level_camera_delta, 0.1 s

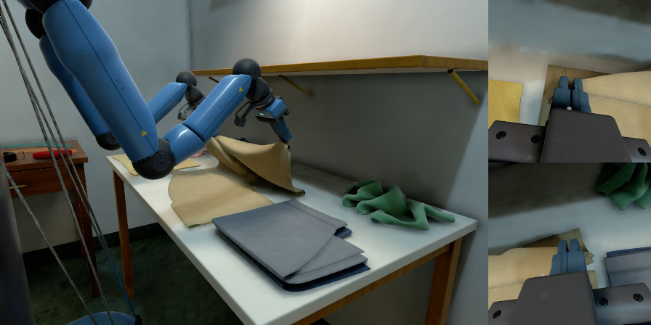R 121 154 917, 51 79 33, 54 1 -84, 3. L -115 193 1225, 41 87 27, 54 0 -84, 6. Base. Camera 350, 0 25 97, 100 0 0

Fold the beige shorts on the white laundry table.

R481496487500500499498 L490500495501500499501
